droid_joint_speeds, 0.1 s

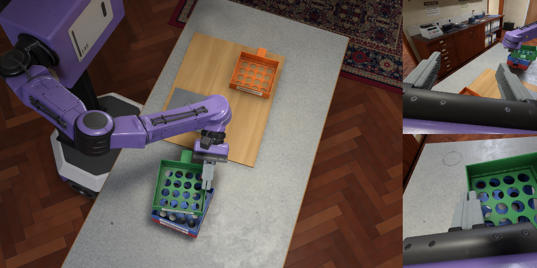R joints 97 21 69 76 6 135 74, 624 -254 936, 25 -78 -57, -95 -30 0, 2. L joints 133 116 62 134 -44 -37 136, 460 287 1146, 74 -67 -7, -66 -70 -28, 94. Torso joints 707. Base. Camera 762 -656 2101, -17 41 -89, 90 43 3

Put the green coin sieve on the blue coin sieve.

[-0.09, -0.27, -0.06, -0.78, 0.10, 0.11, -0.12, 1.00, 0.00, 0.00, 0.01, 0.01, -0.01, 0.00, 0.01, 0.00, 0.000, 0.000, 0.000, 0.00]
